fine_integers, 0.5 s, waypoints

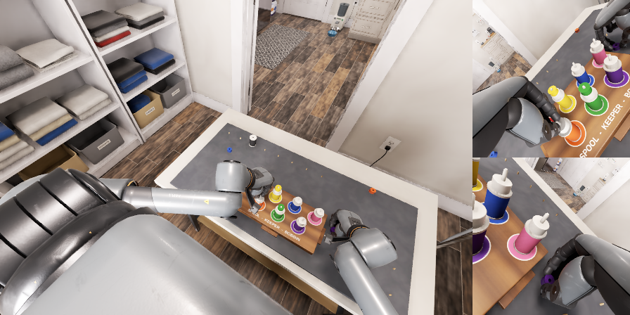R 482 -115 30, -1 0 -100, 96 28 0, 13, tips 17 32 123, 25 61 125, 6 61 125, -13 42 56. L 417 148 115, 0 0 -100, -96 29 0, 0, tips 16 -38 123, 24 -55 125, 6 -53 124, -13 -41 60. Camera 113 41 724, 50 34 -80, 55 -83 0
48209,-11489,2972,-18860,-25071,47,1291,1679,3155,12322,2477,6103,12472,560,6089,12487,-1347,4191,5641,41715,14833,11470,18672,-25234,65,0,1621,-3802,12277,2417,-5491,12527,560,-5270,12353,-1334,-4123,5998

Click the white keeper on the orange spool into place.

48164,-11433,5470,-18860,-25078,43,5,1803,4173,12037,2477,5517,12302,560,5510,12269,-1330,4156,5710,41631,15702,13044,18675,-25246,47,0,1709,-3944,12282,2415,-5363,12519,560,-5262,12354,-1321,-4129,6007
